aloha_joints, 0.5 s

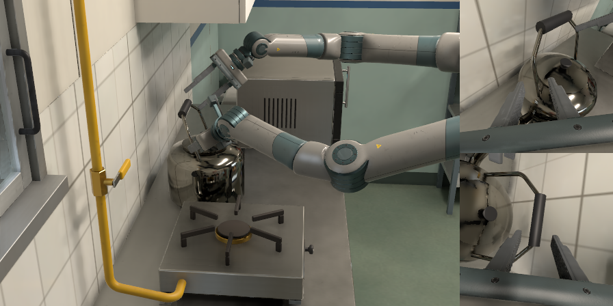R joints 82 36 -73 68 -108 44 -66, 934 -244 1172, 74 33 -59, 62 -1 78, 58. L joints 70 9 -60 54 -101 44 -8, 896 -75 1086, 49 -68 -55, -68 -69 25, 46. Torso joints 816. Camera 596 1648 1845, 11 -90 -41, -99 -11 -1
[1.223, 0.162, -1.045, 0.940, -1.769, 0.773, -0.132, 0.36, 1.424, 0.633, -1.282, 1.190, -1.887, 0.773, -1.155, 0.45, 0.816]

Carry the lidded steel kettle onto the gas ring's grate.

[1.233, 0.059, -1.025, 0.750, -1.718, 0.744, -0.266, 0.36, 1.404, 0.533, -1.277, 1.014, -1.844, 0.724, -1.264, 0.45, 0.816]
